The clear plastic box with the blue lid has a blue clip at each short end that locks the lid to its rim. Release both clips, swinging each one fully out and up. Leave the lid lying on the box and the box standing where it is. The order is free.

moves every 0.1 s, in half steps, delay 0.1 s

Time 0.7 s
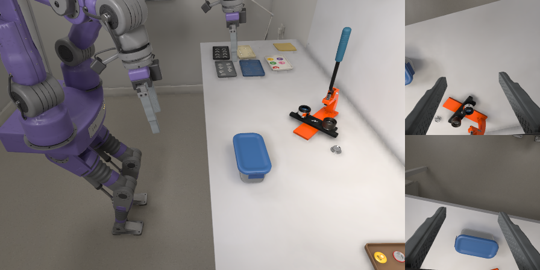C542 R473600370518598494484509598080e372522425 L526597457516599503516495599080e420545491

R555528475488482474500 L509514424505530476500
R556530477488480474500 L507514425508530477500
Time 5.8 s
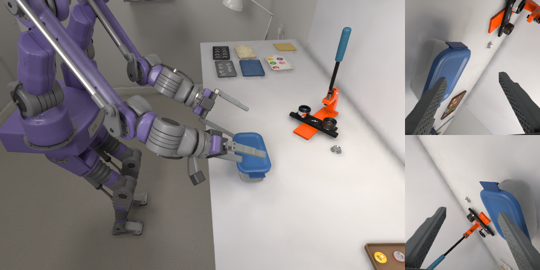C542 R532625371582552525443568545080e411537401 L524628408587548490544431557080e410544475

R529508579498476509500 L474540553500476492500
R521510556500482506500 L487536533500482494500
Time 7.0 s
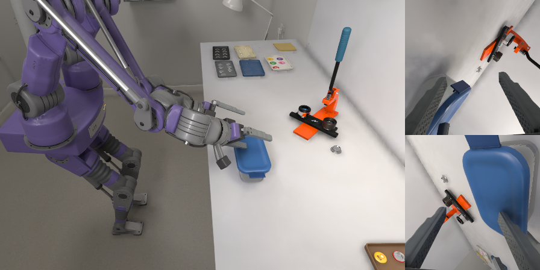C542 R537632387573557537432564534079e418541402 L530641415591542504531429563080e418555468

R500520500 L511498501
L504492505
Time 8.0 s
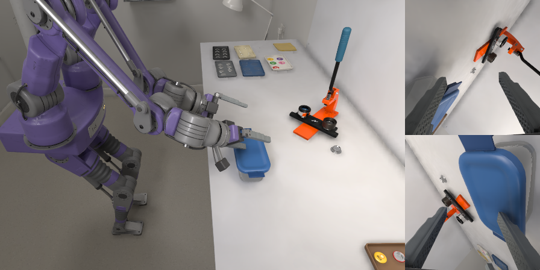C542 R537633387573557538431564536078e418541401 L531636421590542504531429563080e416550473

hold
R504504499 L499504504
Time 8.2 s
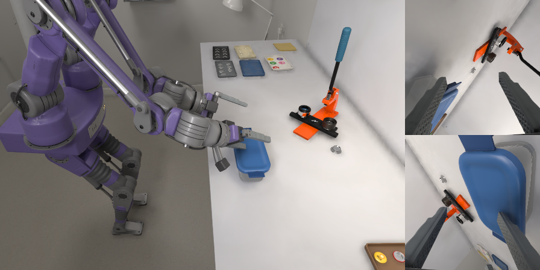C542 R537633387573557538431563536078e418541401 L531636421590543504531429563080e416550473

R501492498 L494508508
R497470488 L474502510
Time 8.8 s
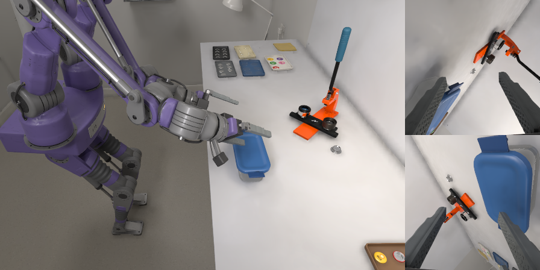C542 R533622380573558537431564534080e410536402 L520633425591542504531429563080e409542478

R446464416 L454446534
R456478429 L467450529
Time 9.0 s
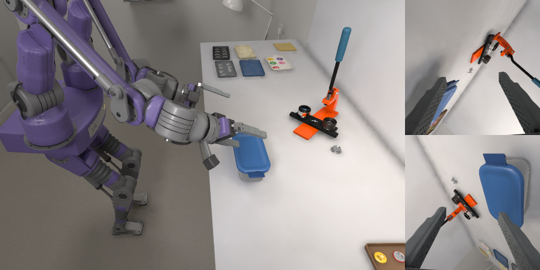C542 R527617370573557537432565534080e407534400 L514627429591542503531429563080e404536482

R468488449 L478462519
R484496473 L490482509
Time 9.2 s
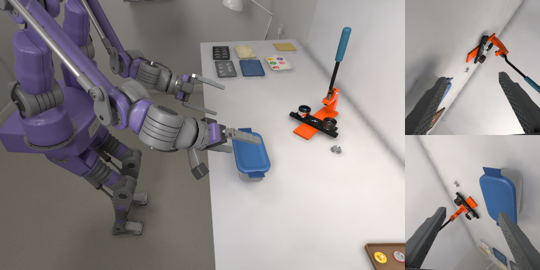C542 R522614363573557537432565534080e406534398 L511622432590542503531429563080e400533486

R495500491 L497494503
hold
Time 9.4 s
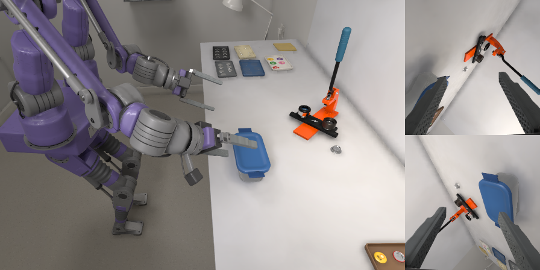C542 R521614361573557538432565534080e406534398 L510620432590542503531429563080e399533486

hold
hold
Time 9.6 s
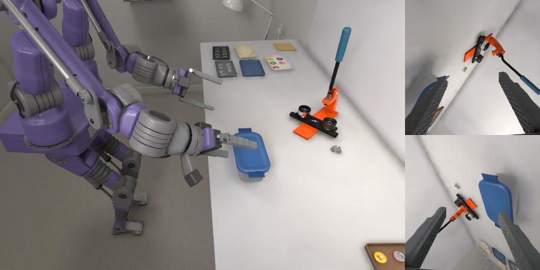C542 R521614361573557538432565534080e406534398 L510620432591542504531429563080e399533486

hold
hold
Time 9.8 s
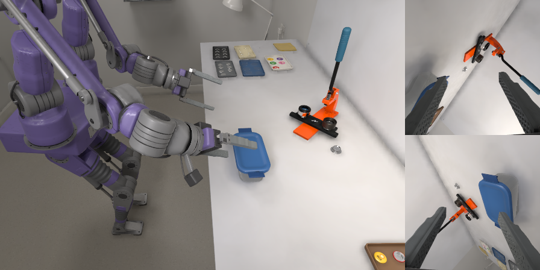C542 R521614361573557537432565534080e406534398 L510620432591542504531429563080e399533486

hold
hold
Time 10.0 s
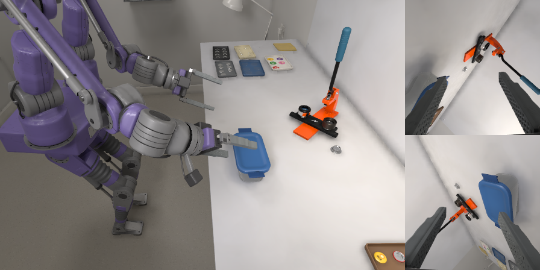C542 R521614361573557537432565534080e406534398 L510620432591542504531429563080e399533486

hold
hold
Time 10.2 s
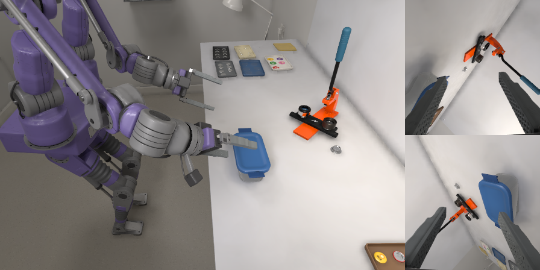C542 R521614361573557537432565534080e406534398 L510620432591542504531429563080e399533486

done
